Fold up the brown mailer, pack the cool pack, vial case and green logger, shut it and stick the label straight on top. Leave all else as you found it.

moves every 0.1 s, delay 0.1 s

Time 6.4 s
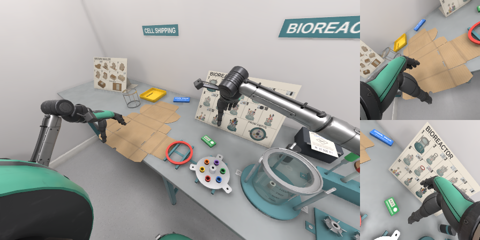C540 R543584353501600500540499592096t515488623i521606624m504606625r487607622l472604602e587549264 L421595347500600501460501408096t515512623i521394624m504394625r487393622l472396602e402592255 E523533

hold
E491501
E468503
E435505
E401508
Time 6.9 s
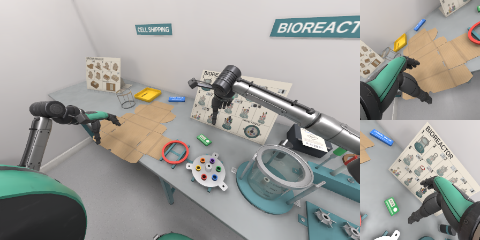C541 R535584356501600500533499594096t515488623i521606624m504606625r487607622l472604602e585549270 L413595341500600501467501406096t515512623i521394624m504394625r487393622l472396602e400591248 E519533

E375510
E362511
E362510
E377509
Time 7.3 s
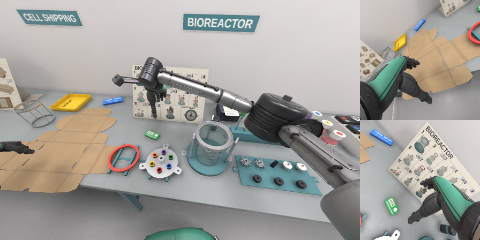C544 R466583355501600501483499598096t515488623i521606624m504606625r487607622l472604602e552548306 L368594282500600501518501402096t515512623i521394624m504394625r487393622l472396602e403590195 E490535

E404507
E441505
hold
hold
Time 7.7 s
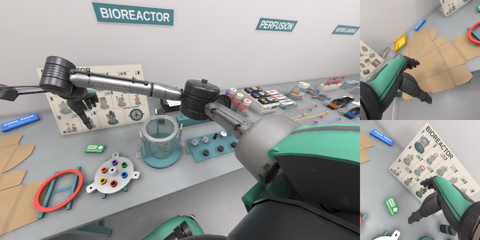C544 R420582332500600501446499584096t515488623i521606624m504606625r487607622l472604602e518548319 L357594227500600501554501416096t515512623i521394624m504394625r487393622l472396602e423590160 E467537

hold
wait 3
R500499500 L500499500
R500495500e499502497 L500496500e500497499
R500489499e499502493 L500490500e500490499
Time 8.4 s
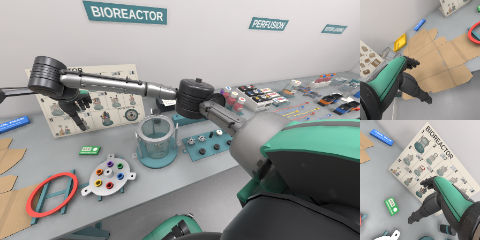C544 R417582330500600501444499583096t515488623i521606624m504606625r487607622l472604602e516547319 L357593224500600501556501417096t515512623i521394624m504394625r487393622l472396602e424590158 E466537

R501482499e499498490 L501482499e501483498
R501476499501500501500e499492488 L501477499e500478497
R501473499e498489488 L501473499e498475497
R500475500e498486488 L500474500501500500500e499476497
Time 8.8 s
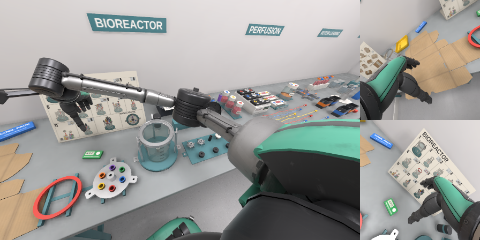C543 R416581332500600501444499583096t515488623i521606624m504606625r487607622l472604602e513553318 L355593226500600501556501417096t515512623i521394624m504394625r487393622l472396602e422590160 E466537

R500478500e498485489 L500477501e500477498
R500479500e499484490 L500479500500500500500e501477498
R500480500e499483490 L500480500e501477498
R500479500e498483491 L500479500e500477498
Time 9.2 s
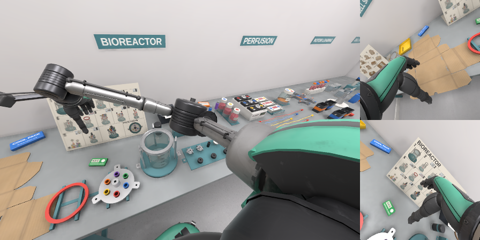C541 R413582336500600501444499583096t515488623i521606624m504606625r487607622l472604602e510557317 L353593229500600502556502417096t515512623i521394624m504394625r487393622l472396602e419590162 E466537

R500480501e498484491 L500479500e500478498
R500482500e498484491 L500481500e501479499
R500481500e498483491 L500480500e501478499
R500480500500500500500e498483491 L500480500e500477498
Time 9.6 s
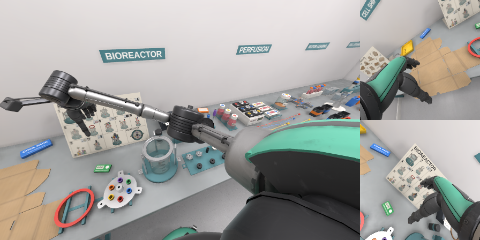C540 R411583338500600501444499583096t515488623i521606624m504606625r487607622l472604602e508560316 L351595232499600501556502417096t515512623i521394624m504394625r487393622l472396602e418591164 E466537

R500480500e497485490 L500480500e500477498
R500483500e497487489 L501483500499500500500e501479498
R500490500e498491490 L501488500e503482498
Re498499492
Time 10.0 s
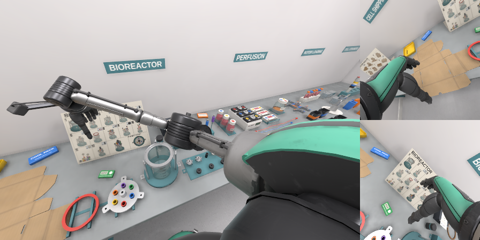C539 R410585341500600501444499583096t515488623i521606624m504606625r487607622l472604602e505564314 L350596234500600501556501417096t515512623i521394624m504394625r487393622l472396602e416591166 E466537

hold
hold
R500497501500500500500
hold
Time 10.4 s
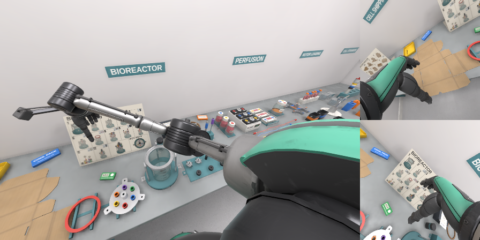C538 R410587341500600501444499583096t515488623i521606624m504606625r487607622l472604602e505567312 L350598234500600501556501417096t515512623i521394624m504394625r487393622l472396602e417592166 E466537

hold
L500499500 B500502500
B500506499
B501510498
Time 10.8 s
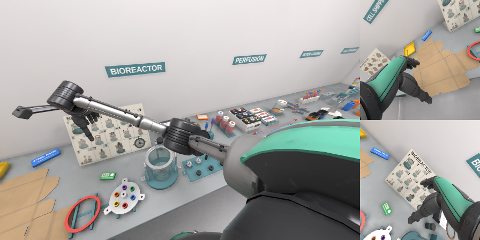C538 R410587341500600501444499583096t515488623i521606624m504606625r487607622l472604602e504566312 L349598234499600501556501417096t515512623i521394624m504394625r487393622l472396602e416591166 E466537

B501514497
B501519497
B501523496
B502527495
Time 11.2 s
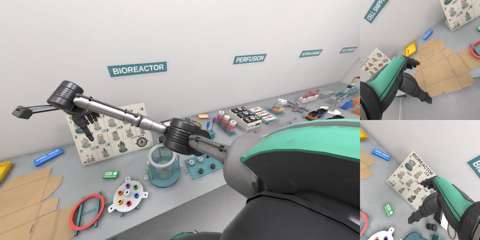C538 R410587341500600501444499583096t515488623i521606624m504606625r487607622l472604602e504566312 L349598234499600500556501417096t515512623i521394624m504394625r487393622l472396602e416591165 E466537

B502531495
B502534494
B502537493
B502541493
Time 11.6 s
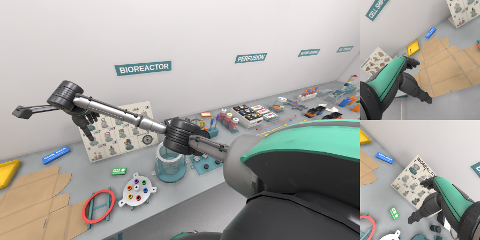C538 R410587341500600501444499583096t515488623i521606624m504606625r487607622l472604602e503566311 L349598234499600501556501417096t515512623i521394624m504394625r487393622l472396602e415591165 E466537

B503544493
B503547492
B503549491
B503552491
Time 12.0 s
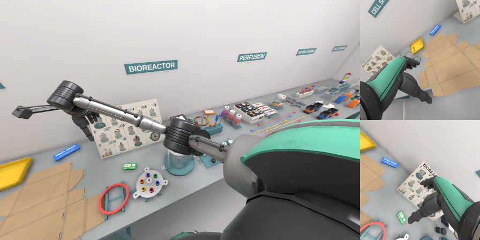C538 R409587341500600501444499583096t515488623i521606624m504606625r487607622l472604602e504566312 L349598234499600501556501417096t515512623i521394624m504394625r487393622l472396602e416591166 E466537

B504553491
B504555490
B503556490
B503557490
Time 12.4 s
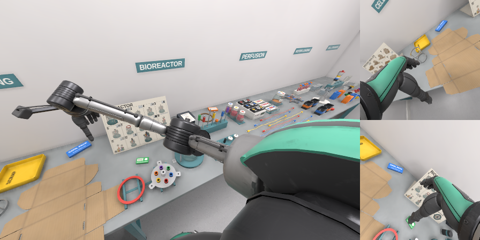C538 R410587341500600501444499583096t515488623i521606624m504606625r487607622l472604602e504566312 L349598234499600501556501417096t515512623i521394624m504394625r487393622l472396602e417591166 E466537

B504557490
B504558490
B503558490
B503558490
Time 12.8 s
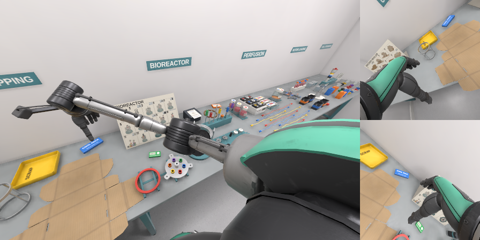C538 R410587341500600501444499583096t515488623i521606624m504606625r487607622l472604602e504566312 L349598234499600501556501417096t515512623i521394624m504394625r487393622l472396602e417591166 E466537

B504557490
B504555490
B504554490
B503552491
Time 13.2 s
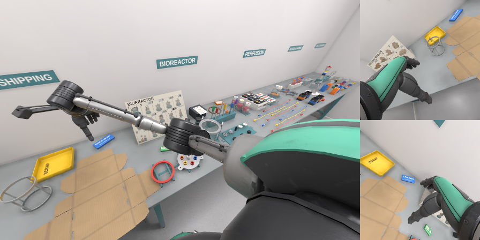C538 R410587341500600501444499583096t515488623i521606624m504606625r487607622l472604602e505566312 L349598234500600501556501417096t515512623i521394624m504394625r487393622l472396602e417591166 E466537

B503550491
B503548492
B503546492
B502543493
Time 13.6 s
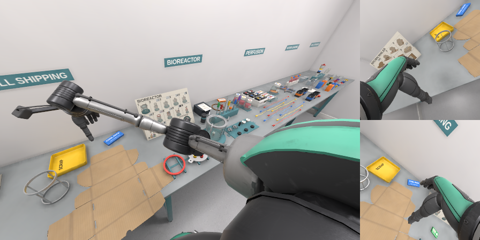C538 R410587341500600501444499583096t515488623i521606624m504606625r487607622l472604602e505566312 L349598234500600501556501417096t515512623i521394624m504394625r487393622l472396602e417591166 E466537

B502539493
B502536493
B502533494
B502529495
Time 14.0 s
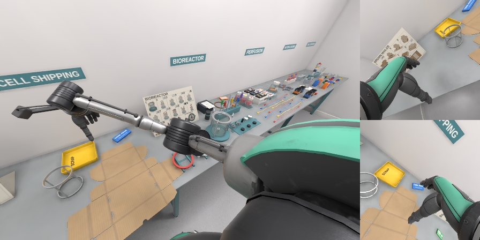C538 R410587341500600501444499583096t515488623i521606624m504606625r487607622l472604602e505566312 L349598234500600501556501417096t515512623i521394624m504394625r487393622l472396602e417591166 E466537

B502525496
B501521496
B501516497
B501512498
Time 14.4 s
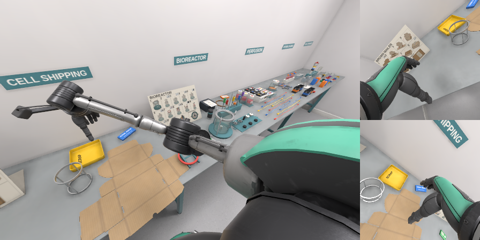C538 R410587341500600501444499583096t515488623i521606624m504606625r487607622l472604602e505566312 L350598234500600501556501417096t515512623i521394624m504394625r487393622l472396602e417591166 E466537

B501508499
hold
hold
hold
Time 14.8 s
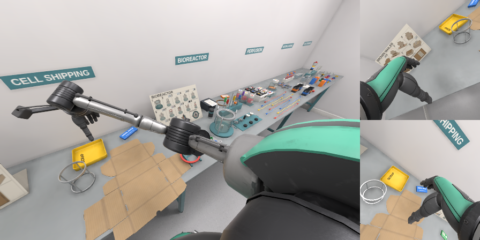C538 R410587341500600501444499583096t515488623i521606624m504606625r487607622l472604602e505566312 L350598234500600501556501417096t515512623i521394624m504394625r487393622l472396602e417591166 E466537

hold
hold
hold
E505503
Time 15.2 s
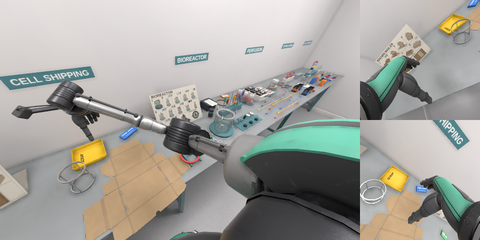C538 R410587341500600501444499583096t515488623i521606624m504606625r487607622l472604602e504566312 L349598234499600501556501417096t515512623i521394624m504394625r487393622l472396602e416591166 E466537

E526513
E558529
E589544
E607553
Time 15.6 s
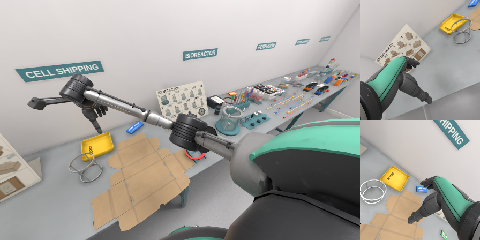C541 R420586349500600501452499588096t515488623i521606624m504606625r487607622l472604602e512565312 L351597249500600501548501412096t515512623i521394624m504394625r487393622l472396602e411590174 E471540

E604552
E581541
E548524
hold
